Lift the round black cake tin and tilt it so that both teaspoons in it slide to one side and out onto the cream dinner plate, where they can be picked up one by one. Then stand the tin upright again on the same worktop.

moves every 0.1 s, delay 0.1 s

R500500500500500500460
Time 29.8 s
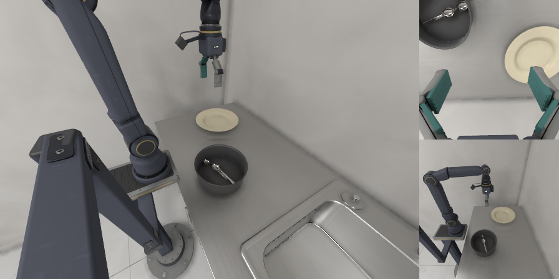C541 R501546378500600500454500589096e444493329

R500506498500501500460
R501515494500501500460
R503528489499502500500
R504541485499504499460
R504548483499505499460
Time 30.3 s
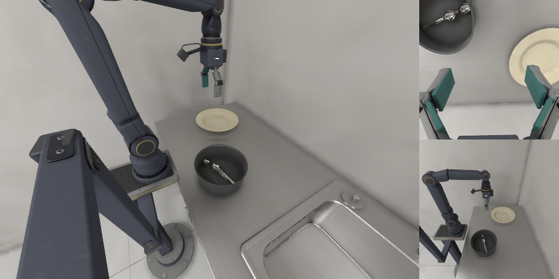C541 R501553375500600499456501590090e443493328

R504549483499505499464
R503550484498505499500
R503551485498505499500
R503550487499504499500
R503549489499504499500
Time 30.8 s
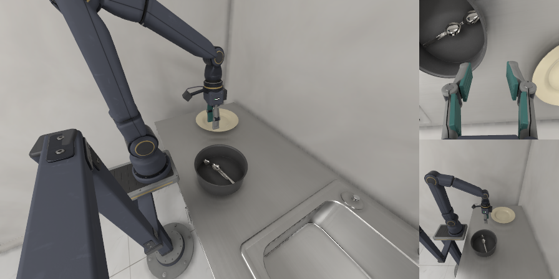C541 R504580366501600496466504594046e447489331

R502541492499504500500
R500529496499503500500
R500516499
R500506500
hold
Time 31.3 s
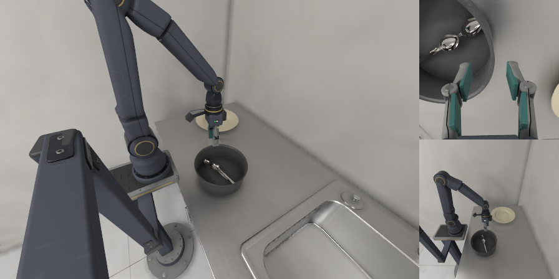C541 R504597363501600495470505595046e456490337

hold
R500504500500500500490
R500510500
R500517500
R500523500
R500526500
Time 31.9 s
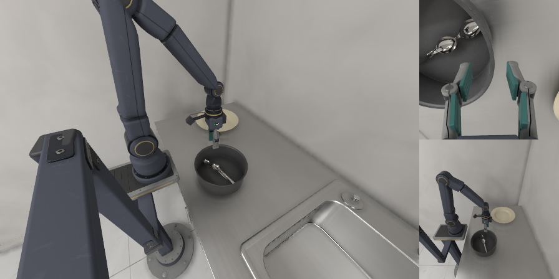C541 R505601363501600495470505595045e460491339

R499525500
R500519500
R500512500
R500506500
R500502500
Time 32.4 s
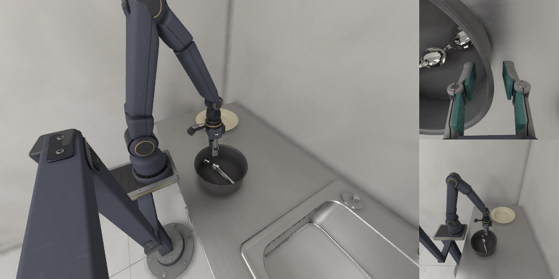C541 R504617362501600495470505595036e468497344

hold
hold
R500500500500500500464
hold
hold
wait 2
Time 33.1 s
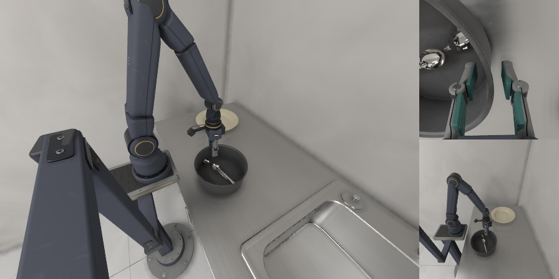C541 R504617362501600495470505595029e469498344

hold
hold
hold
hold
hold
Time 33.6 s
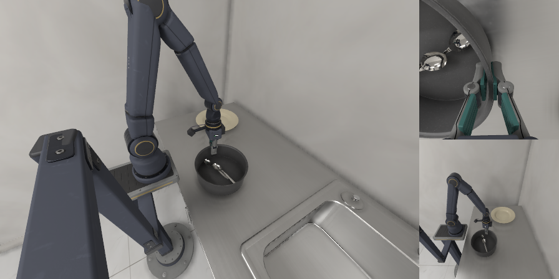C541 R504617362501600495470506595005e469498344

hold
hold
R500496500501500500500
R500491500
R500484500
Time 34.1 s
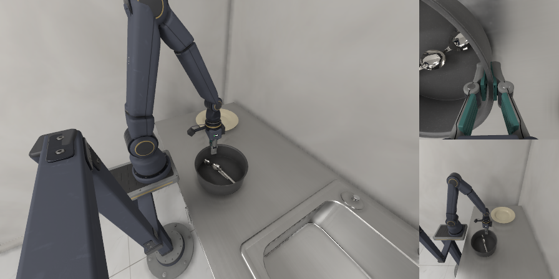C541 R504617362501600495471506595005e468497344

R500475500
R500473500
R500479500
R500487500
hold
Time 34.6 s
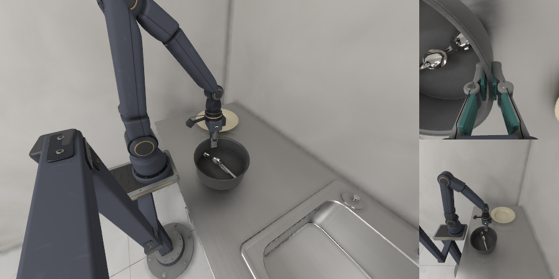C541 R504606362501600496471504596005e459495338

hold
hold
R500499500498500499500
R500498501
R500492508501500500500
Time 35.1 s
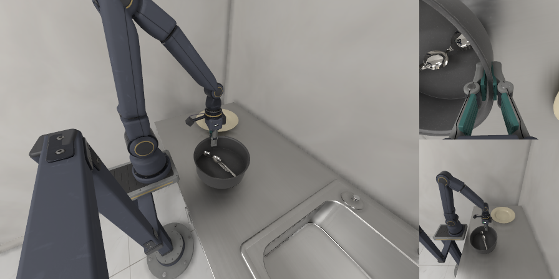C541 R504601363501600496471504595005e459490338

R500485518504500502500
R500478530508500503500
R499473539512500503500
R499470544514500504500
R500469546514499504500
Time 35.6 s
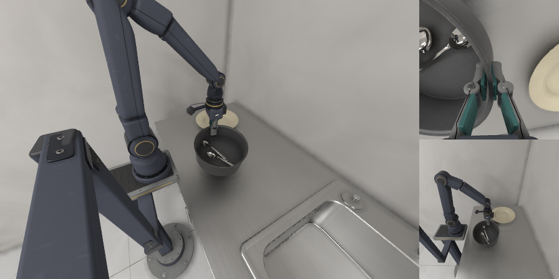C541 R504592376497600509471490595005e456490337

R500469547515499504500
R500470547516500505500
R500472548517500505500
R500473549517500505500
R501476548517500505500
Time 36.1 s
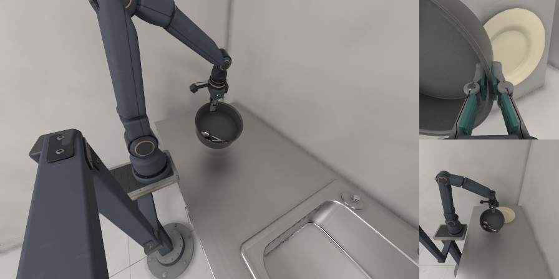C541 R504577399488592536473462588005e458490339

R501478547517500505500
R502481546517501505500
R502483545517501505500
R503486544518501505500
R503489543518500505500
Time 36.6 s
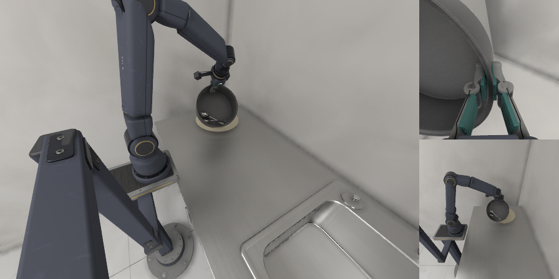C541 R504569427479571567479429568005e465497344

R504493541517501506500
R504496540517501506500
R503499537517500505500
R503500533516500505500
R503501525512501505500
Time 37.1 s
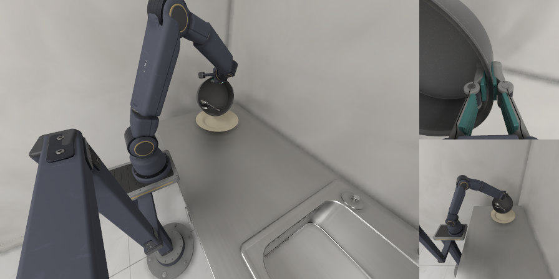C541 R505565450473541587487409539005e479503352

R502502517509501503500
R501502509
R500500502501500501500
hold
hold
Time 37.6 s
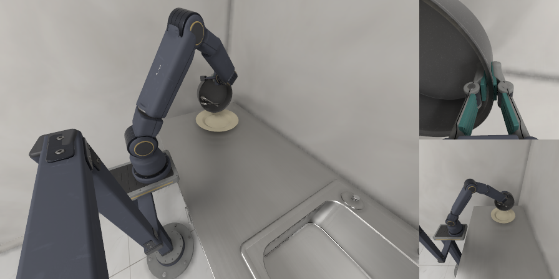C541 R506566458472527592492404526005e486508356

R502500492506500502500
R505501484512500504500
R507504478515500505500
R508505475516499505500
R509505472517500505500
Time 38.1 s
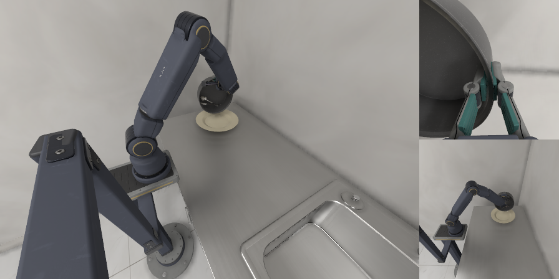C541 R507567454471515595496401514005e491510354

R509505472517500506500
R508504473516499505500
R507503475515499505500
R506503477514500505500
R506503480512500504500e517519497
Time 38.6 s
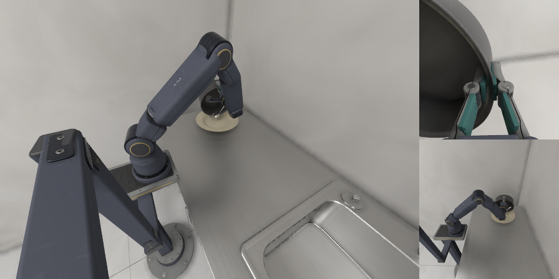C541 R513570437471479594506402480005e504520349

R505504484511499503500e515518499
R503504489509499502500
R501503497507500502500
R499502505506500502500
R496500514506500502500
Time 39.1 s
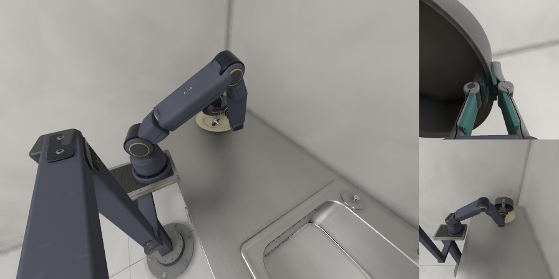C541 R515568431473461588511408463005e512525349

R493496521504500502500
R491491526502500501500
R491485527
R492481524
R494481517
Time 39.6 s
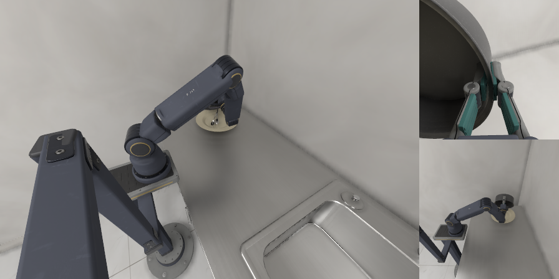C541 R511569441474456586513410458005e512532354

R497488509
hold
hold
hold
R498492505498500500500
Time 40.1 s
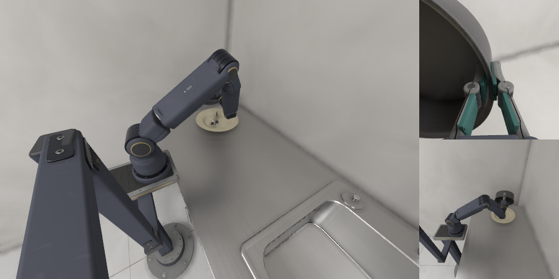C541 R510564446474457586513410458005e509529356

R496483512494500498500
R494475520490500496500
R492472525486500496500
R491475524484500495500
R491480519483500495500
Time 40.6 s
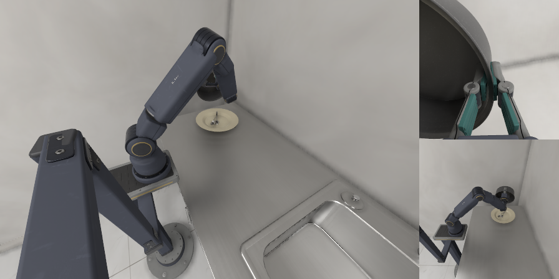C541 R506554455471476593507403477005e499517355

R493486509483501495500
R493492499484501494500
R495497486484500494500
R497499476484500495500
R499499470483500495500
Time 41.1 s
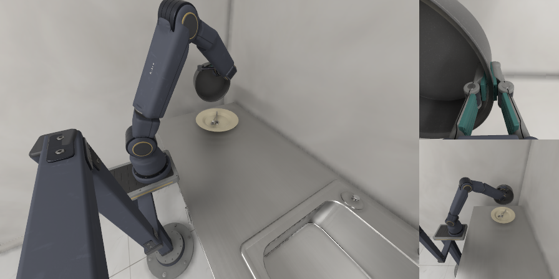C541 R503549456470509595497400508005e483504350

R499500467483500495500
R500501466483500494500
R499502465483500494500
R499504462483500494500
R500507460483499495500
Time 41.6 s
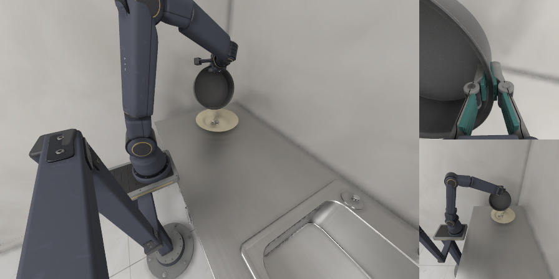C541 R502549436474546585487411544005e467497341

R500511458482499495500
R500515456482500494500
R500519455482500494500
R501522455482499495500
R501526453482499495500
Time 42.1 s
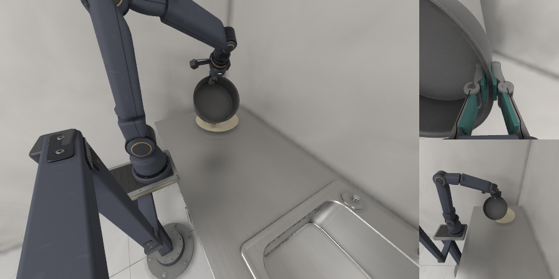C541 R502557413481574564478433571005e455494335

R501529453482500495500
R501532454483500495500
R501533454483499495500
R501534455483499496500
R502535456484500496500
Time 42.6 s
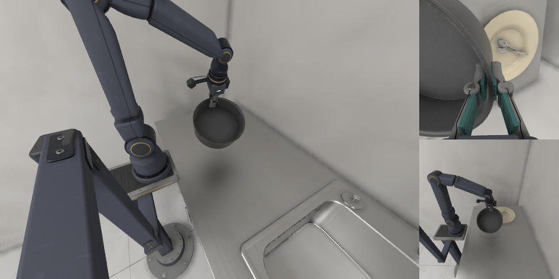C541 R503574387489592538473460588005e449493332

R502537458484500496500
R501538461484500496500
R501542466484500496500
R501546472483500496500
R501546481484499496500
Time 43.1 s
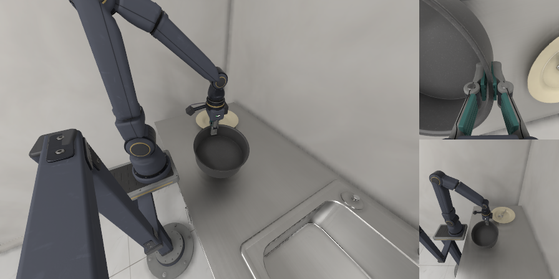C541 R504592368497599511471488595005e452489334

R500543489486499496500
R499534494490500497500
R499525497494500499500
R499516499
R499509499
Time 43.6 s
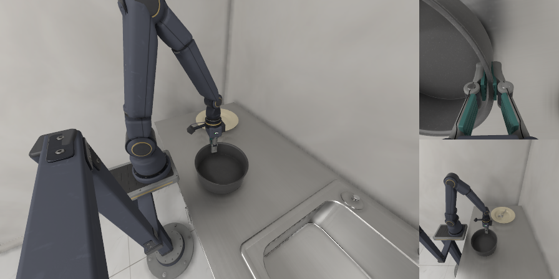C541 R505611363502600494471506595005e469493341

R500504499498500499500
hold
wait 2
R499500500500500500539
hold
R500500500
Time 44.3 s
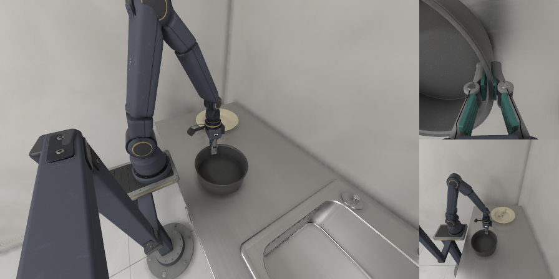C541 R504613363502600492471508595005e471494343

hold
hold
hold
hold
hold
hold
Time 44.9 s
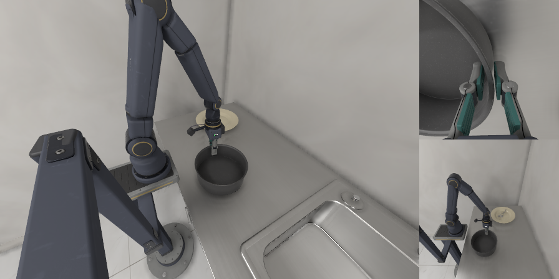C541 R504617362502600492471508595017e471498342

hold
hold
hold
R500495500
R500486500
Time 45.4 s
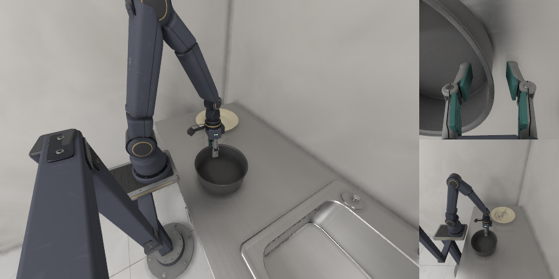C541 R504617362502600492471508595045e471498342

R500473500
R500459500
R500452500
R500450500
R500456500
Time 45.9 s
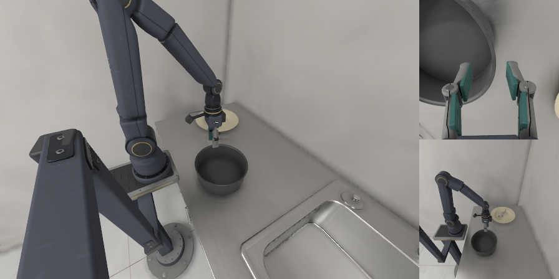C541 R504600362503600492471508595045e456494335

R500468500
R500481500
hold
hold
R500500500
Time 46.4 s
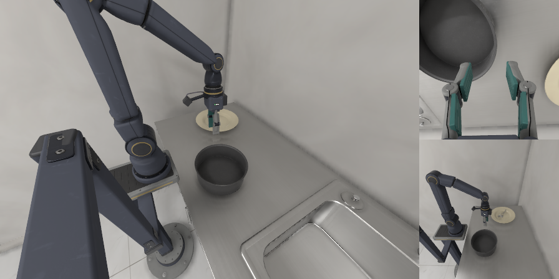C541 R504585362502600492471508595045e447493332

hold
hold
hold
hold
hold
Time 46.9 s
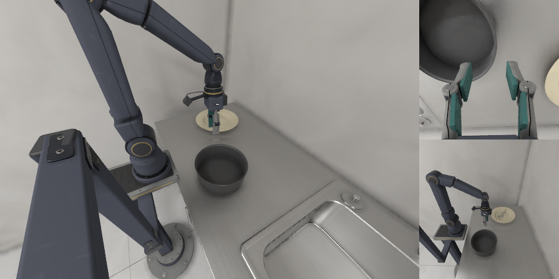C541 R504585362502600492471508595045e447493332

hold
hold
hold
hold
hold
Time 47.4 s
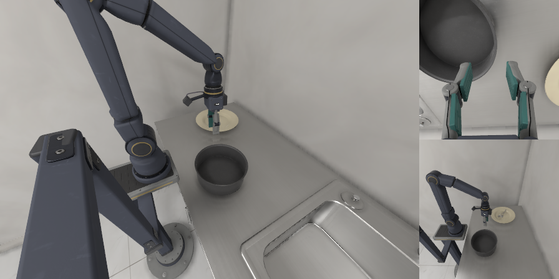C541 R504585362502600492471508595045e447493332

done
